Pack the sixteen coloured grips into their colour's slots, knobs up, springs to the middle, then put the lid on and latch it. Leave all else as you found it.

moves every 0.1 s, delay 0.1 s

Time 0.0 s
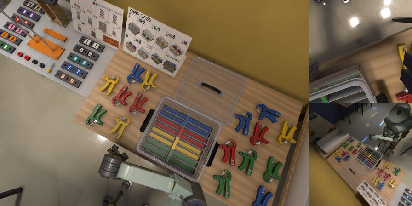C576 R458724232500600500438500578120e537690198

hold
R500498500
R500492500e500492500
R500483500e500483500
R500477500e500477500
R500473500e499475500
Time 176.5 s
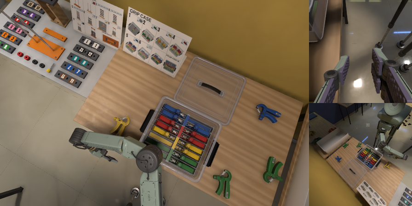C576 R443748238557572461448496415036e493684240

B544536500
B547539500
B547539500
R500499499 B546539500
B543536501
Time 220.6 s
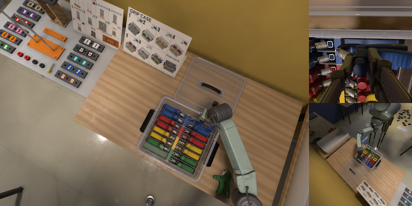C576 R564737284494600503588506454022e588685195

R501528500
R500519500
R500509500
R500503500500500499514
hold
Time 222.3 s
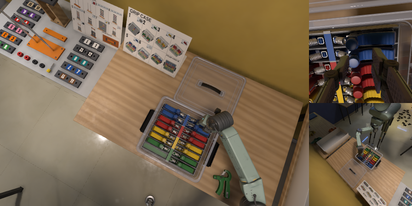C576 R566732272496600505580507440036e598680183

R512485439499523500500
R513490439499523500500e528492448
R513494440498524499500e525500450
R515499438498525498500e520497449
R515504440497525496500e515497451
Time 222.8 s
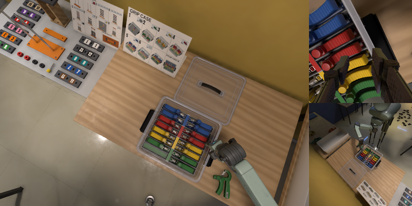C576 R573728240500600506547506412036e612674155

R516510440497527495500e514505454
R516519443497527494500e510505457
R517527447497528493500e506499459
R515535455498526492500e502497469
R513539464498523492500
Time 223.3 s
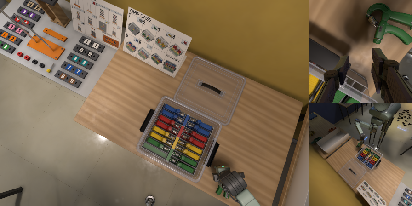C576 R582739211514599500500500400036e617674133

R509535478498516494500
R505527489499510496500
R502515496499505498500
hold
hold
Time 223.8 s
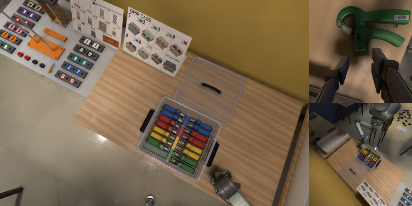C576 R584751205520598495483499401036e617675131

hold
R501511500
R502522500
R503528500
R503528500
R502523499
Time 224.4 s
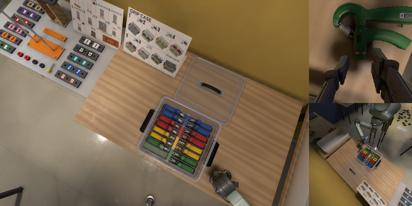C576 R585760205520598495483498401036e618680133

R502515499
R501508499
hold
hold
R500500500500500499477
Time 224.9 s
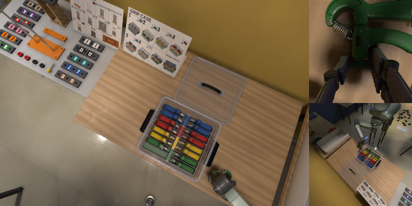C576 R586766205520598495483499401036e619682133

hold
hold
hold
hold
hold
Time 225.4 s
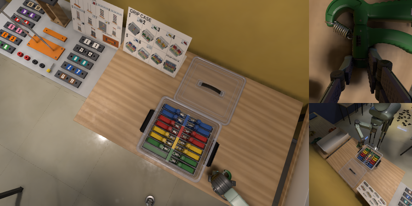C576 R586766205521598495483499401023e619682134

hold
hold
hold
R500500500500500500490
hold
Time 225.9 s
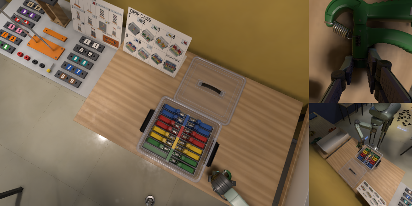C576 R586766205521598495483499401021e619682134

hold
hold
hold
R501487501501499503500
R502474503501500507500
R510463511502500515500e502505477
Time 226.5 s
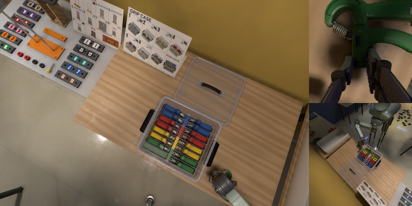C576 R586760205516599496483499401021e619681130

R518458519503500524500e505519476
R523462523505500531500
R523469525506500535500
R521478524507500536500
R518486520508501535500
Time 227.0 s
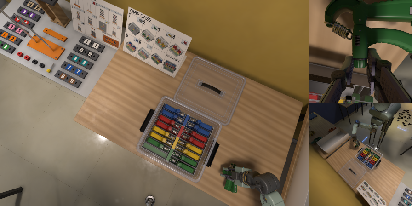C576 R597742217461592505484499401021e622696124

R514493516509501534500
R511498513509501534500
R508502510509501533500
R506505507508501531500
R504506505508501527500
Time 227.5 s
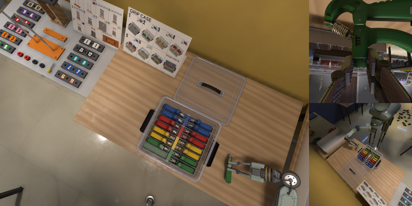C576 R603741223416550518481504402021e621721129

R502506504507501524500
R501507502505500519500
R501509501503500513500
R500510500502500506500
R499510500
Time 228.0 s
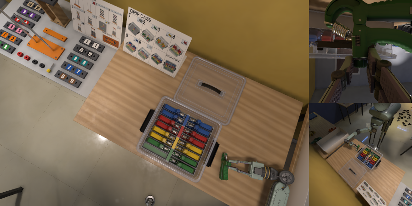C576 R604746224405521522479507403021e617735132

R500507500
R500503500499500500519
R500501500
hold
hold
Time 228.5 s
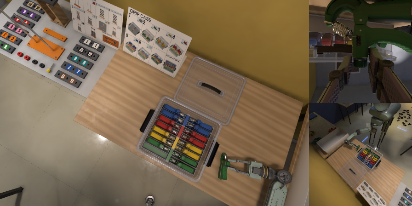C576 R604747224405521522479506402034e617735133

hold
hold
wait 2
R500499500499501493500
R500497500497501486500
R499495500495502478500
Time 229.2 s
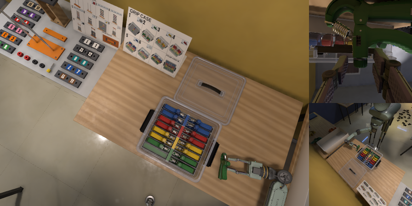C576 R604747224407527523478507403040e619732131

R499496500493503471500
R499496500493503468500e508458486
R498497500493502468500e506456492
R497499501492502467500
R497501501492503467500
